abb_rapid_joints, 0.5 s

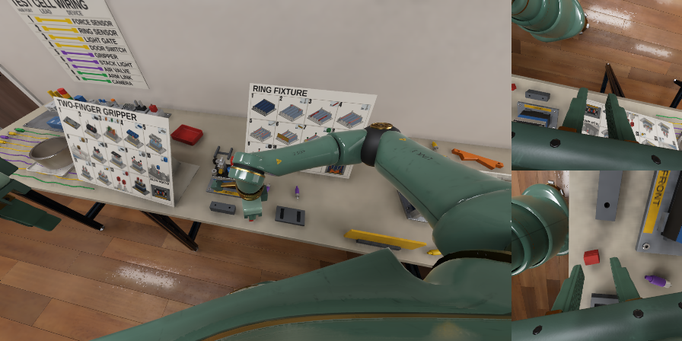R joints 72 25 -93 114 -148 106 -27, 349 -62 53, 0 -1 -100, 99 -11 0, 36. L joints 122 73 -96 137 152 -121 81, 306 285 297, -1 0 -100, 43 90 0, 25. Torso joints 376. Base. Camera 125 -19 554, 59 -15 -80, -25 -97 0
T_ROB_R: MoveAbsJ [72.1,25.0,-93.2,114.2,-148.1,106.0,-26.7], vmax, fine, tool0;
T_ROB_R: g_MoveTo 36.2;
T_ROB_L: MoveAbsJ [122.3,72.7,-96.0,136.8,151.6,-120.7,81.1], vmax, fine, tool0;
T_ROB_L: g_MoveTo 25.5;
Set_torso [375.5];
Set_base [0.0,0.0,0.0];

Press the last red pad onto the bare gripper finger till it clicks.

T_ROB_R: MoveAbsJ [71.6,25.2,-93.8,113.7,-148.1,104.3,-24.4], vmax, fine, tool0;
T_ROB_R: g_MoveTo 34.3;
T_ROB_L: MoveAbsJ [122.2,72.7,-96.1,136.8,151.6,-120.7,81.0], vmax, fine, tool0;
Set_base [0.0,-0.1,0.0];
